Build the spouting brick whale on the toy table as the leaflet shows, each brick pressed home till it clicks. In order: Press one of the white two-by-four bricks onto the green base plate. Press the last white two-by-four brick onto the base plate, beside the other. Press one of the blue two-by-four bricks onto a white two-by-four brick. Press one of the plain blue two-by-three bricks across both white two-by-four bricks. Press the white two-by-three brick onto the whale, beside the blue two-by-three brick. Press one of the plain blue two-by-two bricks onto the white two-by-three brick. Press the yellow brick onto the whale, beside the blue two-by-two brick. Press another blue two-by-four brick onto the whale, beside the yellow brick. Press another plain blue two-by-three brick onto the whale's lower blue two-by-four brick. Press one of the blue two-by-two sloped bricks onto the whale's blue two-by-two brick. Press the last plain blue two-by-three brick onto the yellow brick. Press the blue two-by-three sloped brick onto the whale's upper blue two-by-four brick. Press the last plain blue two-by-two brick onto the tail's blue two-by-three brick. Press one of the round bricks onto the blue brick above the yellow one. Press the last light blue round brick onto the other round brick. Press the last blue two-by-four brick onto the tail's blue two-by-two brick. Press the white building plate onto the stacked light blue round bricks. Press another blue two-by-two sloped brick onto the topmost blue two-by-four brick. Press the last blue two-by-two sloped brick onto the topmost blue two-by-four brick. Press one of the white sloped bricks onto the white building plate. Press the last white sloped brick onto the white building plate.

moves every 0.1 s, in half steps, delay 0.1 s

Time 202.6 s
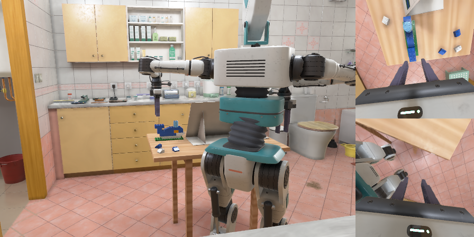C512 R635588577500600500592500538046e704513548 L465579664500600500518500402046e458499590

L495500496 B447498551
B442497556
B439497558
R500500500 B441497557
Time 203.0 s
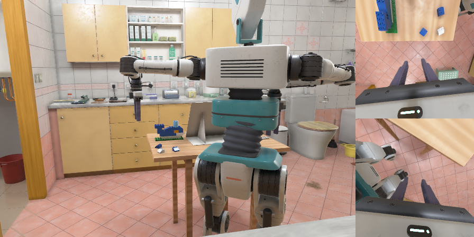C512 R617588565500600500586500551046e690513547 L435579626500600500533500405046e440499552

L502498499 B446497552
B453497545
B463498535
B476499524
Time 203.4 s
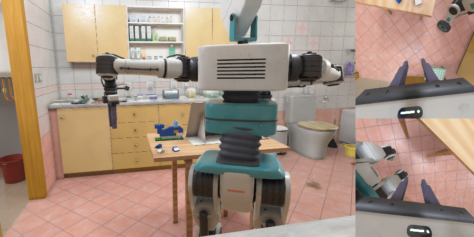C512 R600588550500600500576500565046e675513544 L411579581500600501547501412046e428499508

L501500506 B490500511
R504502503 B499500505
B502500509
B503500519
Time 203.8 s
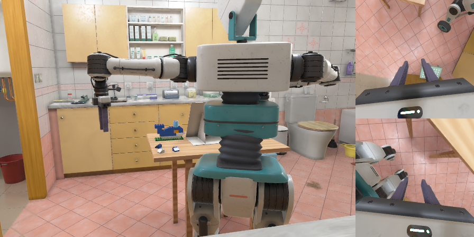C512 R596588546500600500573500568046e671513543 L406579568500600501551501414046e426499496

B503501528
R498500501 L499502498 B503501536
R498500501 B503500543
B504500550
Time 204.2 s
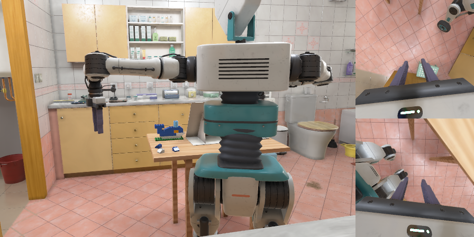C512 R592588550500600500568500574046e667513553 L400579557500600500558500419046e426499487

B504500557
L499500498 B505500563
B506501568
B507501572
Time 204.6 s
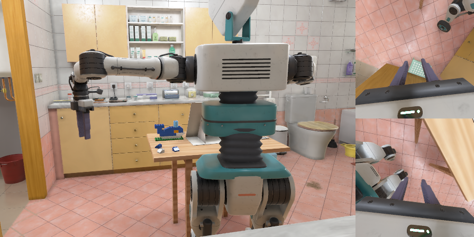C512 R581588557500600500554500584046e654513573 L391579531500600500571500430046e429499466

R498500501 B507500576
B507500578
B507501580
B507501581
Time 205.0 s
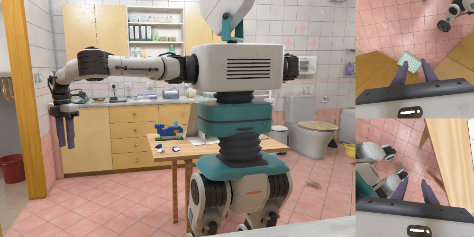C512 R565588564500600500533500594046e632513596 L386579494500600500585500448046e438499440

B507500581
B507500579
B507501577
B507501575
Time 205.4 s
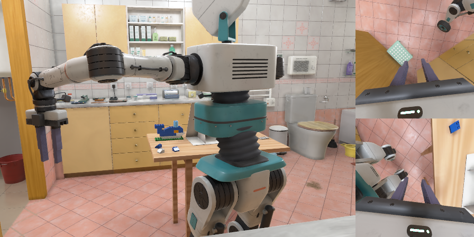C512 R547588567500600500509500600046e604513615 L391579455500600500596500471046e454499415

B507500571
B506500566
B505500560
B505500555
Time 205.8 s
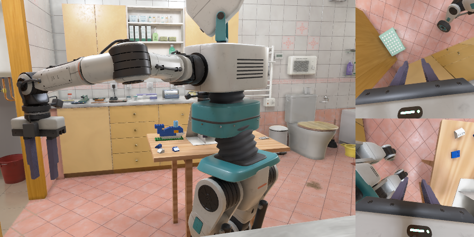C512 R530588565500600500487500599046e575513625 L402579423500600500600500492046e472499398

B505500548
B504500541
L499500503 B503500533
B502501525
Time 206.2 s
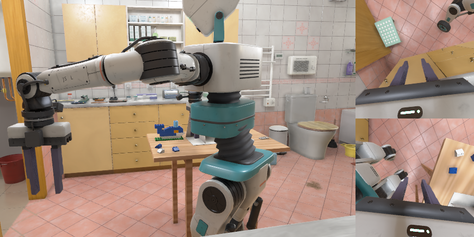C512 R519588563500600500472500596046e555513628 L414579402499600500600500507046e487499388

L498500501 B501501516
R503500501 L498500501 B501500507
hold
hold
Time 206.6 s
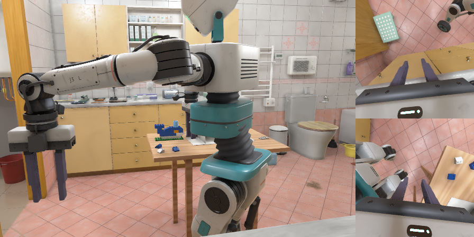C512 R515588561500600500467500594046e548513628 L419579395500600500599500513046e493499385

hold
hold
R497488499500502500500
R492474502500504500500
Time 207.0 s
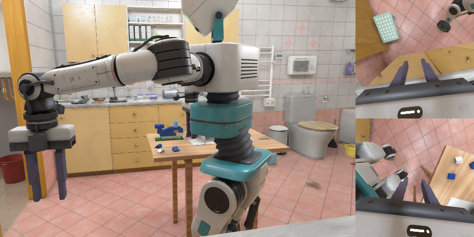C512 R516588561500600500467500594046e548513629 L419579396500600500599500513046e492499385

R487456514500512500500
R488442532500522500500
R502432561500532500500
R519430583500540500500
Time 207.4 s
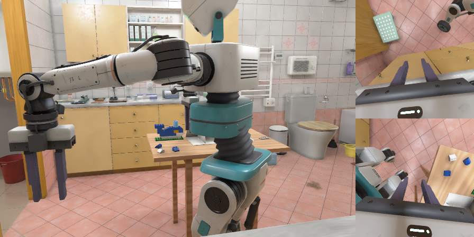C512 R513579564500600500476500597046e550508630 L419579395500600500599500513046e492499385

R538436593500544500500
R549444596502544499500
R561452597502544499500
R568456595501542497500
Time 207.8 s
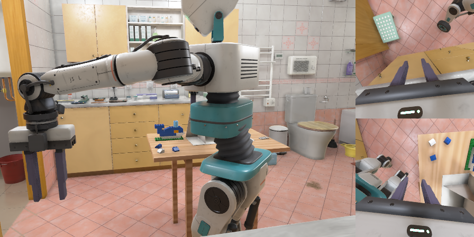C512 R521564584499600500508500600046e576501635 L419579396500600500599500513046e492499385

R574460592501542497500
R577464590502544499500
R582466590502544499500
R583468589501544497500
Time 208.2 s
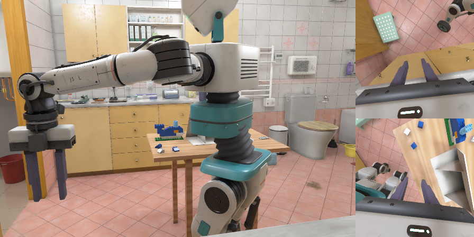C512 R537555604499600500540500592046e607501630 L419579396500600500599500513046e492499385

R587472587501544497500
R589474586501544497500
R592474584502544499500e565518448 Le499500498
R596476582502544499500
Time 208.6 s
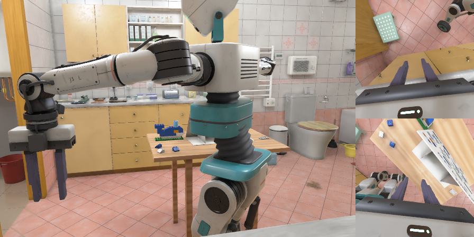C512 R556548623499600499568501573046e628503617 L419579396500600500599500513046e492499385

R596480579501544497500e545502454 Le498500501
R598484578500544496500e541478454 Le501500502
R598486578501544497500e535464456
R600486577503544496500e530450456
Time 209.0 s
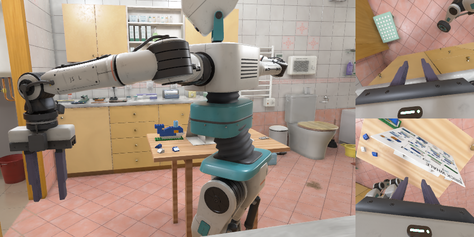C512 R577544639499600499589501546046e639503606 L419579396500600500599500513046e492499385

R603490574503544498500e522436458
R604494573502544499500e514432463
R606498572502544499500e504446477
R607504569503544496500
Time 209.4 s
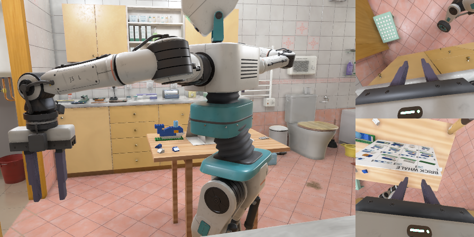C512 R600541655499600499599501514046e644491597 L419579396500600500599500513046e492499385

R609514565503544496500
R611524560501544497500
R609538552501544497500
R604554543501544497500
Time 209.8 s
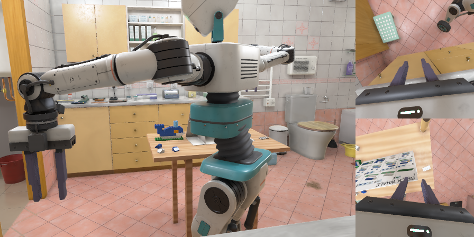C512 R624543668499600499598501481046e643487597 L419579396500600500599500513046e492499385

R590576530501542497500e497522511
R572596515501542497500e501526506
R548612501501544497500e505522497
R528620489501544497500e508522493
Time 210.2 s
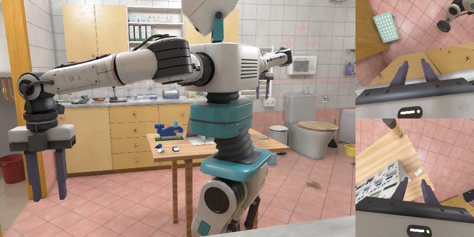C512 R644558674499600499587501450046e642491599 L419579396500600500599500513046e492499385

R510622481501542497500e508522493
R499622478501542497500
R493620479502544499500
R492614482500542500500
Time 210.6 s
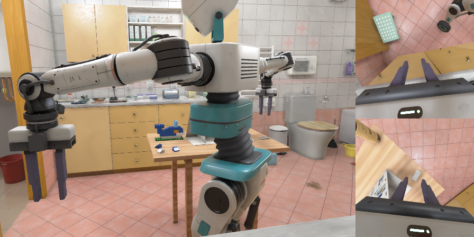C512 R647585670500600500565500424046e644496599 L419579396500600500599500513046e492499385

R492598486500534500500
R495578491500528500500
R499554494500520500500e492522514
R499532498502512499500e497516506
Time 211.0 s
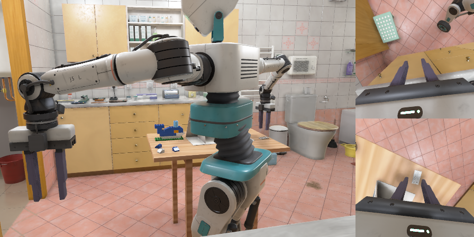C512 R645607667500600500542500409046e641500604 L419579396500600500599500513046e492499385

R497514499e497504506
R499504498
hold
hold
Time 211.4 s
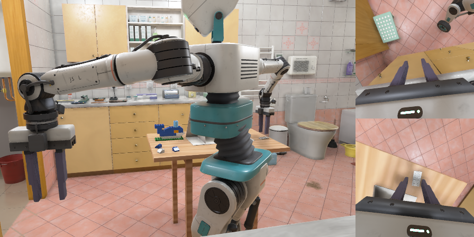C512 R645611667500600500537500407046e640502605 L419579396500600500599500513046e492499385

R502502495
R501506490498502501500
R503510489
R502512495
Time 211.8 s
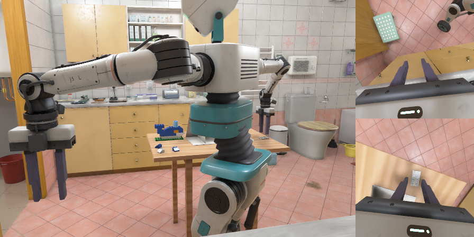C512 R645612665500600500536500407046e640501604 L419579396500600500599500513046e492499385

R499516498
R499520498
R500524500
R500524500
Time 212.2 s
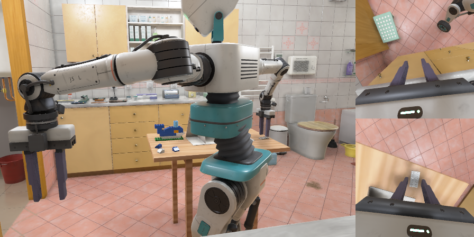C512 R645616665499600500536500407046e639503606 L419579396500600500599500513046e492499385

R500520500
R500516500500500500460
R500510500500500500460
R500502500500500500460
